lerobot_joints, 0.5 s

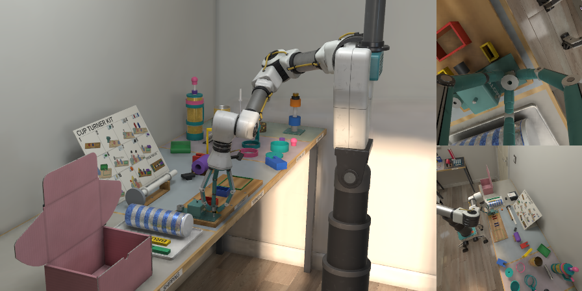R joints 76 40 -114 122 53 -70 -22, 453 -103 56, 13 -1 -99, -41 91 -6, 20, tips 0 -15 200, 15 9 199, -15 8 199. Torso joints 480. Base. Camera -169 1740 869, 30 -91 -30, -95 -32 0
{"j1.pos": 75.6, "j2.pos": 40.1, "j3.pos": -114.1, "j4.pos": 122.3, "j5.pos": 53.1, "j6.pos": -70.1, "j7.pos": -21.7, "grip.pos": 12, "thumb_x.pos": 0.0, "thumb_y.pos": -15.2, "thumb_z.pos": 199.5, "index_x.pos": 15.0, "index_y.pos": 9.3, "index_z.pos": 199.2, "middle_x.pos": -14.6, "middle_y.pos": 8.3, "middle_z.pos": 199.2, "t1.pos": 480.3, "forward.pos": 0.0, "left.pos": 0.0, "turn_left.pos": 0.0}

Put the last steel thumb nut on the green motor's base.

{"j1.pos": 75.0, "j2.pos": 39.7, "j3.pos": -114.2, "j4.pos": 121.7, "j5.pos": 52.6, "j6.pos": -69.8, "j7.pos": -21.6, "grip.pos": 3, "thumb_x.pos": 0.0, "thumb_y.pos": -4.2, "thumb_z.pos": 196.3, "index_x.pos": 1.2, "index_y.pos": 0.4, "index_z.pos": 194.4, "middle_x.pos": -0.5, "middle_y.pos": 0.6, "middle_z.pos": 194.2, "t1.pos": 480.3, "forward.pos": 0.1, "left.pos": 0.1, "turn_left.pos": 0.0}
